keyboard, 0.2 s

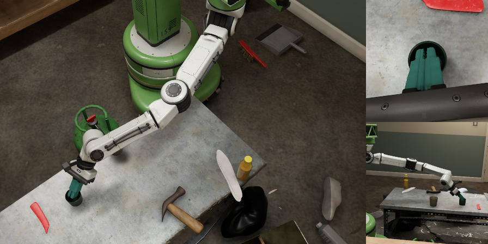R -385 1309 506, -40 70 -59, -83 0 56, 4. Camera 1367, 1 85 53, 100 -2 0

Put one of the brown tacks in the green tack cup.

> a1 f2 s1 z5
